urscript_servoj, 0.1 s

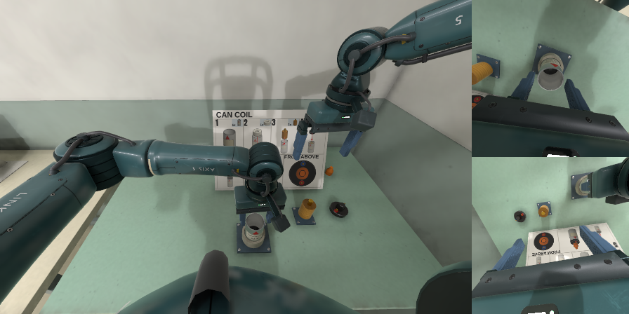R joints -24 147 23 113 -45 62 -144, 403 -244 1080, 0 0 -100, 0 100 0, 110. L joints 82 1 -93 98 -99 88 -82, 337 -86 915, 0 0 -100, 0 100 0, 60. Torso joints 409. Base. Camera 113 -9 1344, 74 -8 -67, -10 -99 0
servoj([-0.4256, 2.5596, 0.4057, 1.9790, -0.7836, 1.0833, -2.5108]) # right
rq_move(0) # right
servoj([1.4253, 0.0155, -1.6282, 1.7097, -1.7213, 1.5318, -1.4365]) # left
rq_move(116) # left
set_torso([0.409])
set_base([0.000, 0.000, 0.0000])

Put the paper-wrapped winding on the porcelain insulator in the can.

servoj([1.4506, 0.0198, -1.6023, 1.7290, -1.6930, 1.5557, -1.4346]) # left
